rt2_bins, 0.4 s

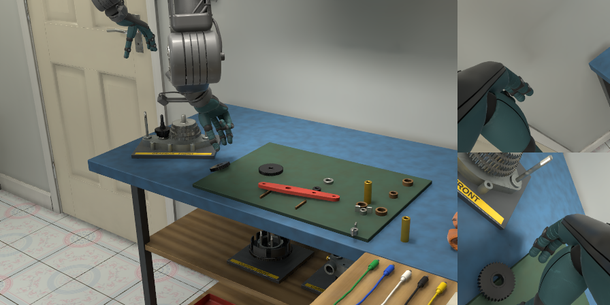R 202 -110 879, 10 -39 -92, 80 57 -16, 65, tips 15 7 124, 23 87 125, 6 87 125, -10 40 66. L 299 490 1012, 1 0 -100, -99 -17 -1, 96, tips 15 12 123, 21 -106 124, 4 -106 125, -13 -107 122. Base. Camera -648 -1366 1473, 53 76 -38, 81 -59 -5

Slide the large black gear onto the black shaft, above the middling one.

0 128 128 118 128 128 128 82 128 128 128 128 128 128 128 128 128 128 128 128 128 128 128 128 128 128 0 128 128 128 128 128 128 128 128 128 128 128 128 128 128 128
